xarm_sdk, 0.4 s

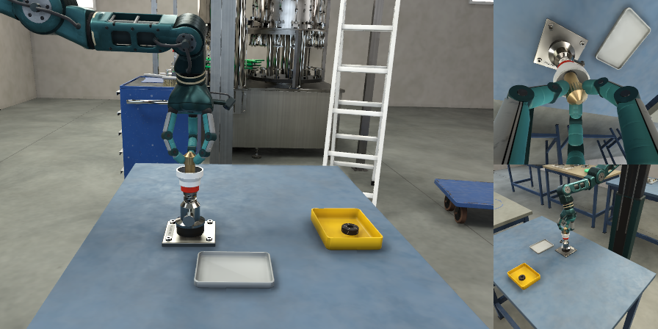R 654 -76 177, -3 -27 -96, -12 -95 27, 20, tips 0 -18 151, 16 9 152, -16 9 151. Base. Camera 646 -929 416, 14 95 -28, 99 -14 3
arm.set_servo_cartesian([654.2, -76.4, 177.2, 164.1, -0.3, -7.1])
arm.set_gripper_position(118)
arm.move_thumb(0.0, -18.4, 151.1)
arm.move_index(16.1, 9.3, 151.8)
arm.move_middle(-16.1, 9.3, 151.0)
base.move(0.0, 0.0, 0.0)

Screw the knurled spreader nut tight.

arm.set_servo_cartesian([654.4, -77.3, 177.9, 164.7, -0.8, -60.8])
arm.set_gripper_position(212)
arm.move_thumb(0.0, 18.7, 124.9)
arm.move_index(-28.0, -15.7, 106.3)
arm.move_middle(25.9, -14.7, 108.9)
base.move(0.2, 0.0, 0.0)
